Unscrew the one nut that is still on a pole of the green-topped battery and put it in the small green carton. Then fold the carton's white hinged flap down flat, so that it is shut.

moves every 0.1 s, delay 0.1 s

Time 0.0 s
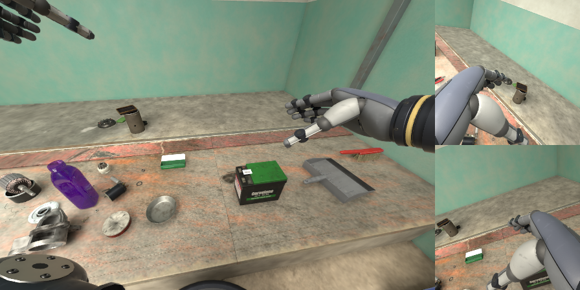C537 R534535313426557535535487593096t515488623i521606624m504606625r487607622l472604602e618568262 L427498334516551585595516473096t515512623i521394624m504394625r487393622l472396602e377510255

hold
Lm500502500
Li498500500m500519499r500511501l500502501
Li496500500m500544485r500542494l502524507
Li495500500m502555462r502563467l506554496
Lm502540457r503550448l507560468
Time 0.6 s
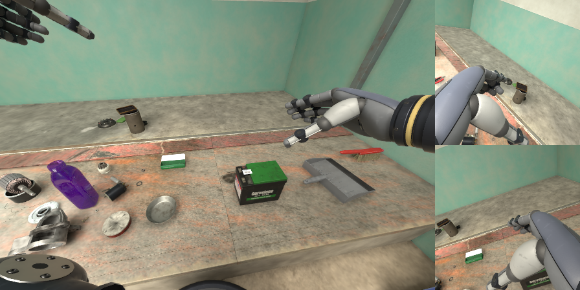C537 R534535313426557535534487593096t515488623i521606624m504606625r487607622l472604602e618568262 L427498334516551585595516473085t515512623i518395624m504429617r487424620l473412608e377510255

Li498500500m502517470l505537455
Ll501510466
Lm500501494l500499485
Lt500499500i500501500m500500495r500499495l500499494
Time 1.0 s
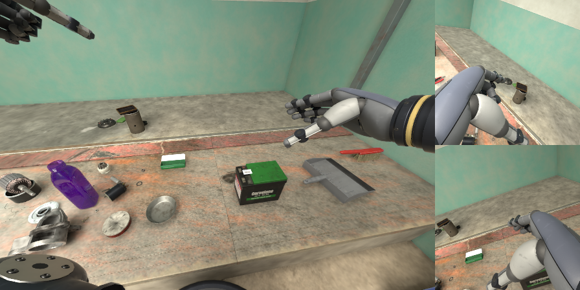C537 R534535313426557535534487593096t515488623i521606624m504606625r487607622l472604602e618568262 L427498334516551585595516473072t515512623i515395624m506457578r490461570l478461563e377510255

L501501500500502501500t500491501i500509501
L503504501500504502500t500486501i500512501
L507508502500508504500t500486499i500515495
L511512503500513506500t500488493i500514489
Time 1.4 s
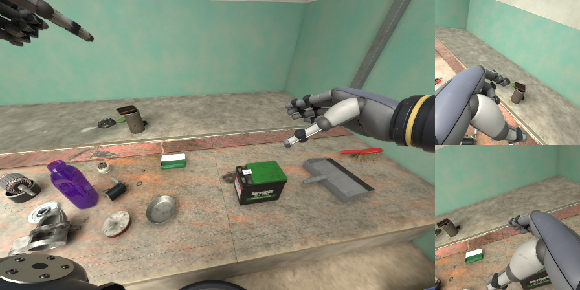C537 R534535313426557535534487593096t515488623i521606624m504606625r487607622l472604602e618568262 L429500334520551584592519467051t515499624i515409624m506457574r490460566l479461560e376513256

L513516504499516507500t500487485i500514483
L514517505499517508500t501490485i501511488
L515516505500517508500t501489489i501510494
L515516504501517507500t501489495i501509499
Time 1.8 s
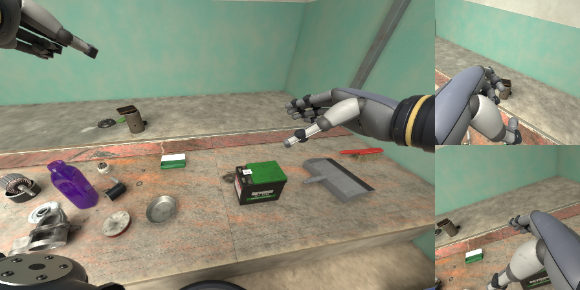C537 R534535313426557535534487593096t515488623i521606624m504606625r487607622l472604602e618568262 L435506336532555577580528447030t516485609i516424608m506457574r490460566l479461560e372521260

L515517504500517507500t501490498i501508500
L515517505500517507500t501490500
L516517505501517507500t500497500i500501499
L516518504501517507500t500502499i501504498m500500499r500500499l500500499
